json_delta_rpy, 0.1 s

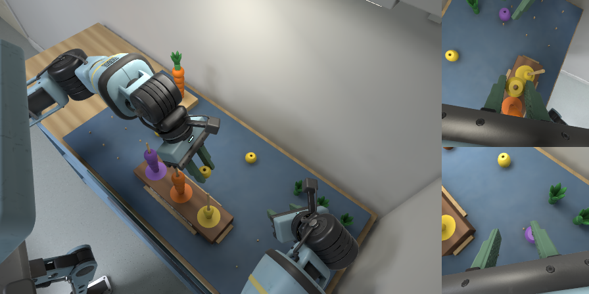R 714 -194 102, 12 57 -81, 98 -22 -1, 48. L 576 -54 191, 25 -40 -88, -84 -54 1, 29. Base. Camera 449 -342 774, 27 47 -84, 88 -47 3

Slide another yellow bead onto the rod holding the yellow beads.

{"right": {"position": {"x": 7.8, "y": -3.1, "z": -6.7}, "rotation": {"roll": 0.3, "pitch": -0.2, "yaw": -2.0}}, "left": {"position": {"x": -4.9, "y": -8.4, "z": 8.1}, "rotation": {"roll": 0.0, "pitch": 0.0, "yaw": -0.3}, "grip": 0.25}}
